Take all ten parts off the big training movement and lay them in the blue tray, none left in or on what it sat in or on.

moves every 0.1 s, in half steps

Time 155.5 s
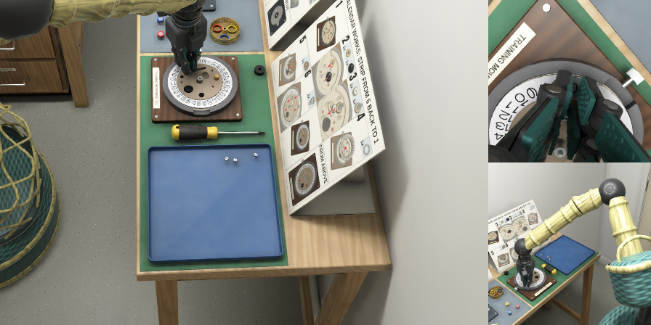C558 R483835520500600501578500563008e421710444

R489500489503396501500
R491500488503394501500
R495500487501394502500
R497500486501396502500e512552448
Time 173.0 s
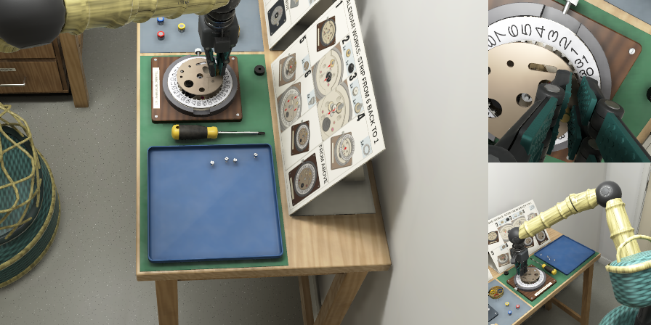C558 R501828516500600500598500520009e424715443

R513464450500524500500e478492472
R521470427500532500500e476492466
R526480413498536501500e476496466
R528488406498540501500e479498467
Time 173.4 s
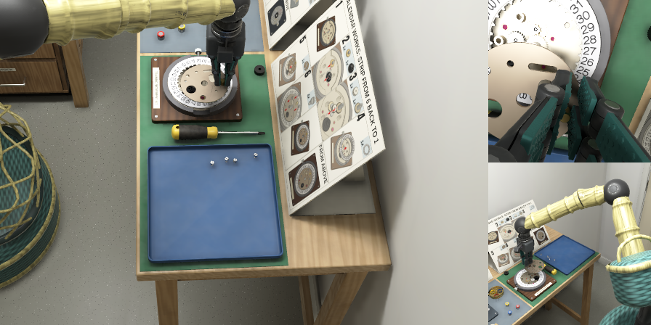C558 R506822501500600501600500498009e419713435

R526492406498544501500e482500470
R528494406497546499500
R527498404497546499500
R528502406498546501500
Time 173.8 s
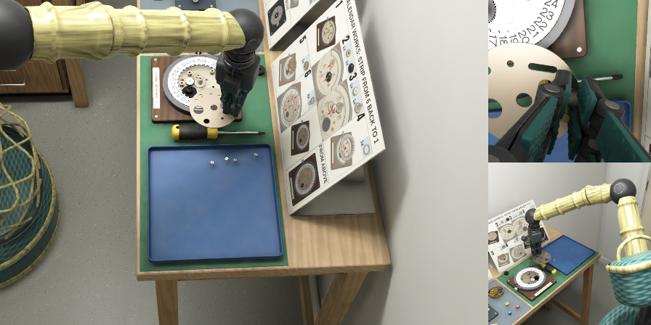C558 R512821479500600500593500464009e416713429

R528506406498548501500
R528508406497548499500e497510480
R526510406497546499500
R526516406500544500500
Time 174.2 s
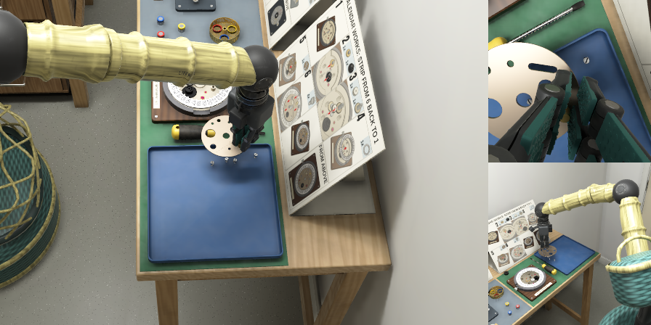C558 R519823458500600500574500433009e415716425

R527522408500542500500
R525530413497540499500
R521536426497538499500
R515540449497534499500
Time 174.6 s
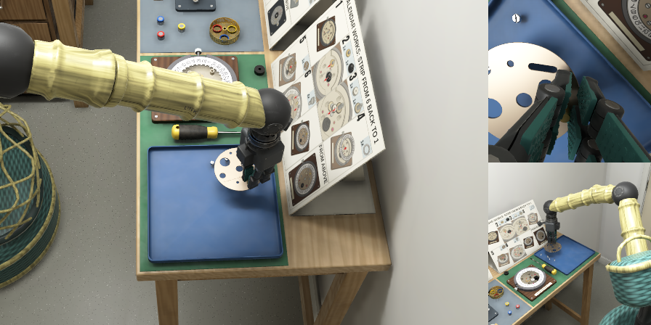C558 R524830439500600501549501413009e418720422

R507536474498528501500e515518499
R503520492500516500500e507510497
R499504498
hold
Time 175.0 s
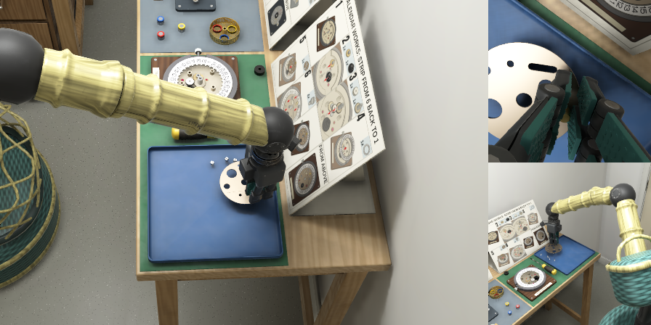C558 R526835435500600500537500407009e420723422

hold
R501510504
R501520504
R501524504
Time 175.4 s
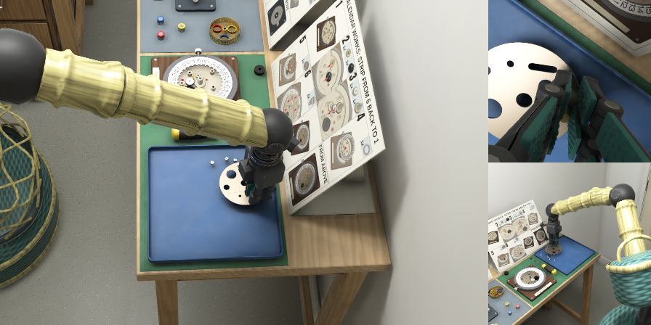C558 R526836435500600500537500407009e421723422

R500520504
R499514503
R499510503
R498506501
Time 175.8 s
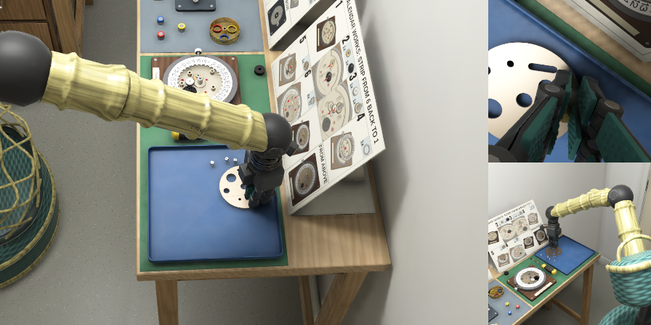C558 R526841436500600500537500407009e422725423

R500502500500500500510
R500500500500500500508
hold
hold
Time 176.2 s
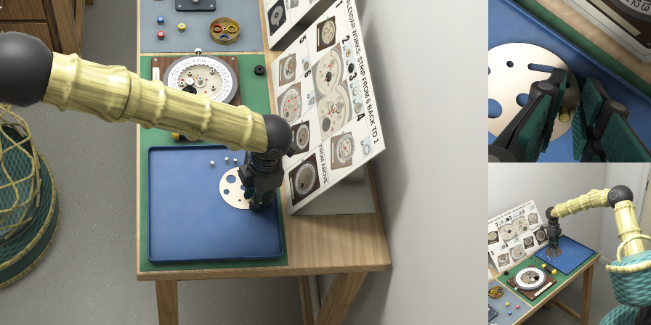C558 R526842436500600500537500407018e422725423

hold
hold
R499490503
R499480503
R498472501
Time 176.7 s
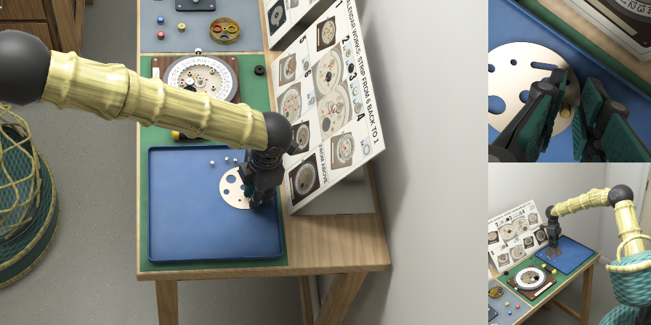C558 R526840436500600500537500407018e422724423

R499468503499500498520
R494454513500504496500
R485444529502508493500e466464500
R472440556503510490500
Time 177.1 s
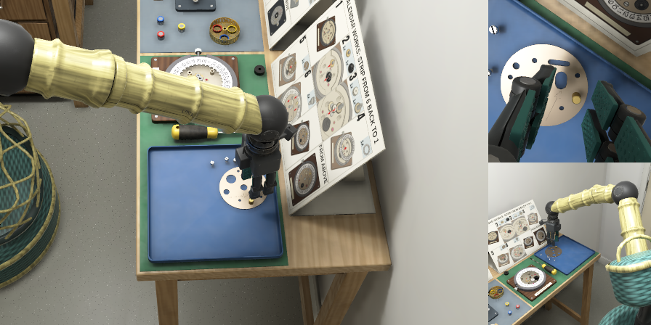C558 R524829440504600501533500406038e417719423

R460446580504510488500
R454458597504512488500
R450472603504514488500
R448482604505514485500e458444546
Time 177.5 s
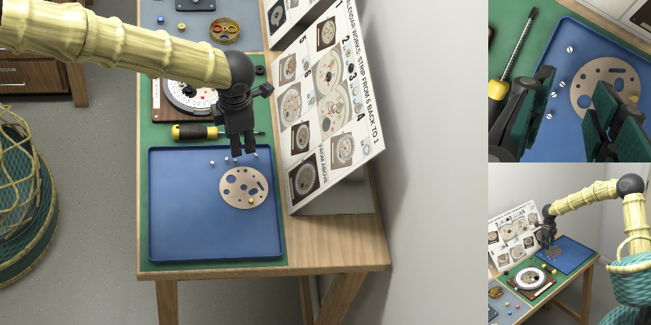C558 R513821461515599503524499403038e407704431

R447490602505512485500e461446554
R447496602503512486500e469446570
R450502603503512486500
R452512598504512488500
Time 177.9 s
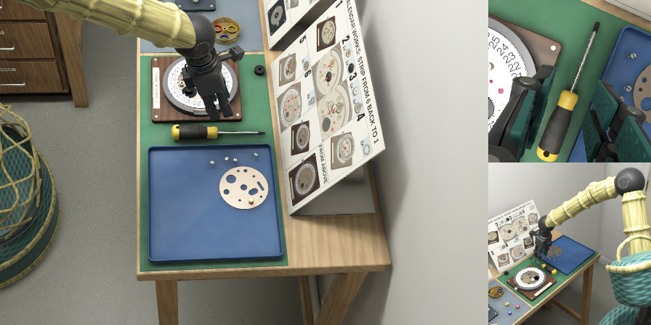C558 R502821484527596503515500401038e399692447

R457520583502512489500
R471526558502510489500
R483526534501508491500
R492516514
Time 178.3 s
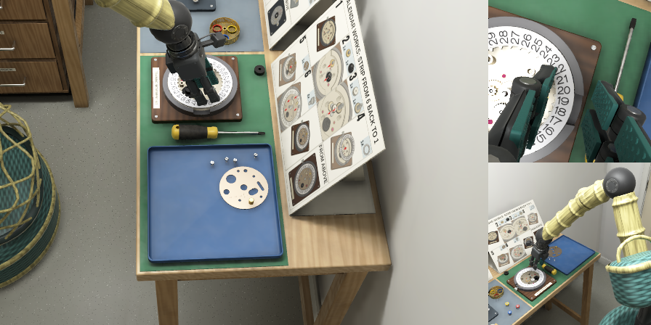C558 R496826495534594502508499400038e397686467

R497506503502500499500
hold
hold
R501512502
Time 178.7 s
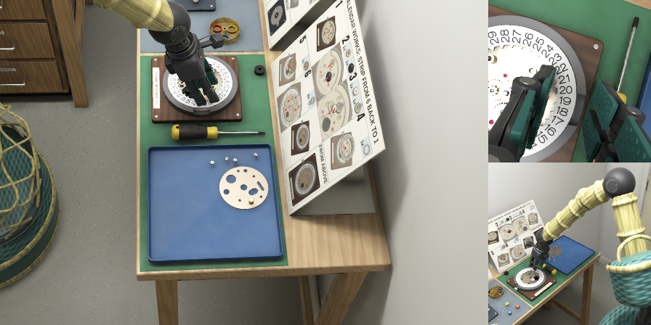C558 R496827495534594503508500400038e397686468

R503526501
R502532499
R500528500
R498520501
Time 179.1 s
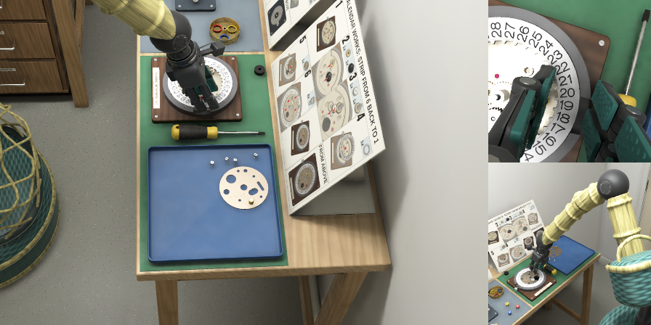C558 R496833495534594503508500400038e401688470

R499514503
R501508502
R500504500
hold
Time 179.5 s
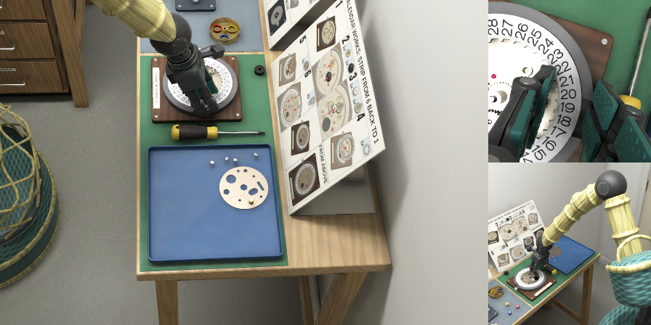C558 R496835495534594503508500400038e403689472

R498500501500500500462
hold
hold
hold
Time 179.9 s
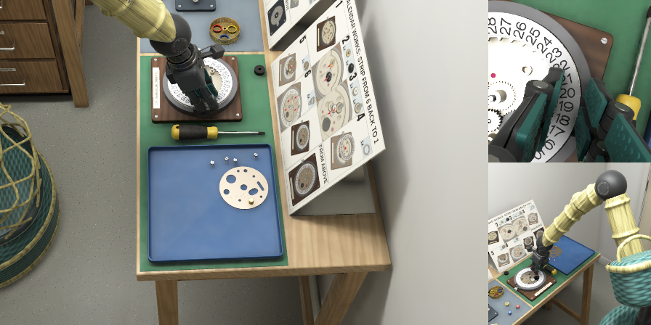C558 R496835495534594503508500400023e403689472

R501498502
hold
hold
R501490502
R499478503
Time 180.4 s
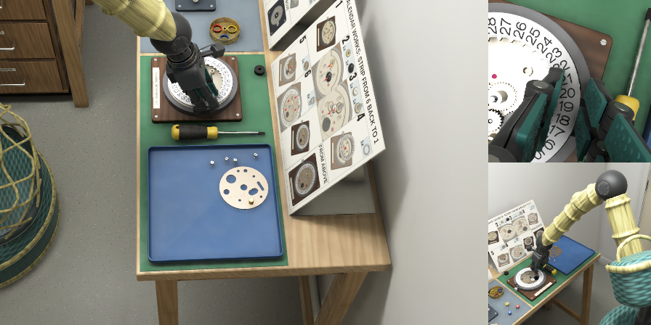C558 R496834495534594503508500400023e403689472

R498470501
R500464496
R503462475500494500500e476496443
R504464454500486500500
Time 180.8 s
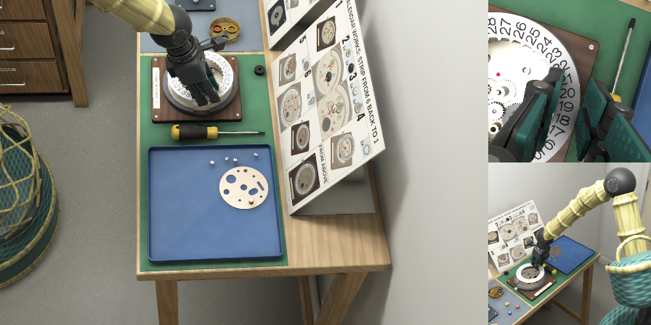C558 R497826492534594503511500401023e398687465

R506472427500480500500
R509480411500480500500
R509488407500478500500
R508490405500476500500
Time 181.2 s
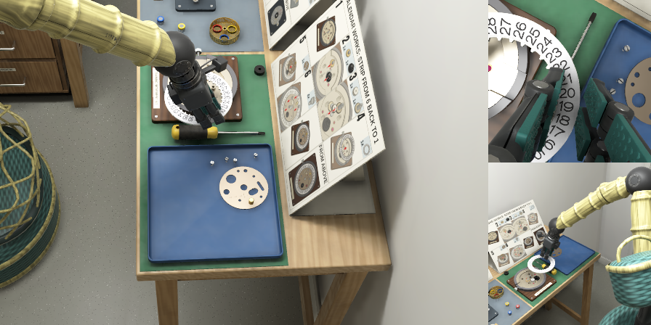C558 R498822475533594509525500403023e392692438

R508496405500474500500e472556365
R508498405500474500500e472564371
R508500405500474500500e472568382
R509502407500474500500e472572393
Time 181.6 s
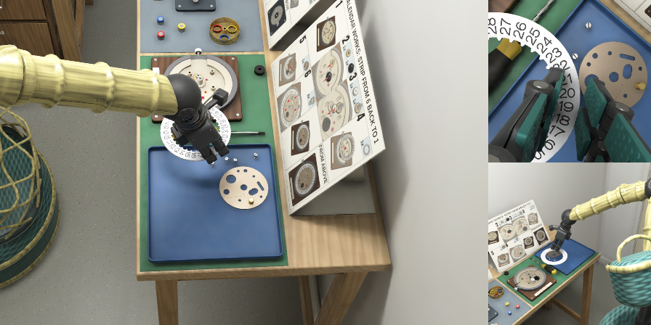C558 R500822450530594516547500412023e386706409

R507506407500474500500e474574405
R507510407500474500500e478574414
R509514407500476500500e481570428
R510518408498476501500e488552453
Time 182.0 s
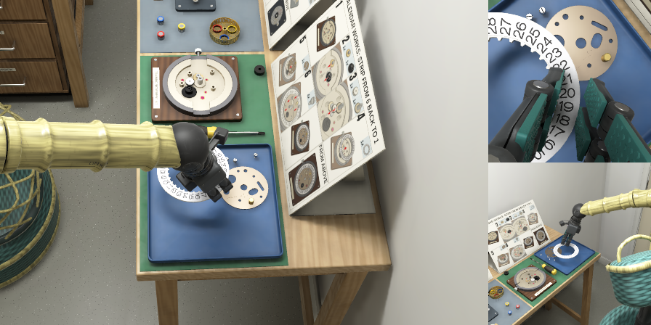C558 R502825429526594523564501423023e381723389

R508524415497478499500e496542467
R506530427499480498500e500546466
R503534447500480500500
R502532471498484501500
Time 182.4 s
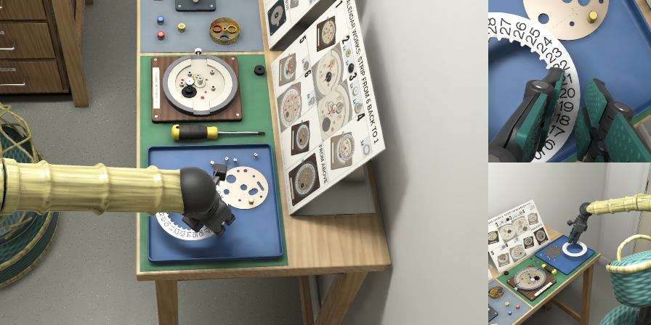C558 R504831415523594526574500433023e380734381

R500520489498492501500
hold
R498494505
hold
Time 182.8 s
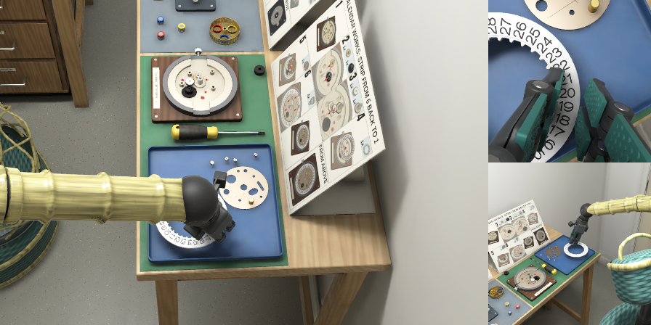C558 R504834413522594526577500436023e381735380

hold
hold
R498496505
R498498507
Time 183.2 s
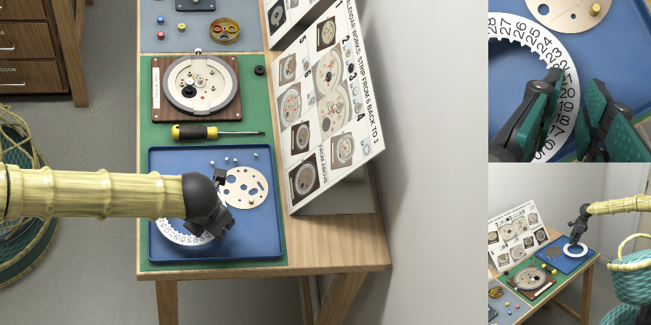C558 R504833414522594526577500436023e381735381

hold
hold
hold
hold
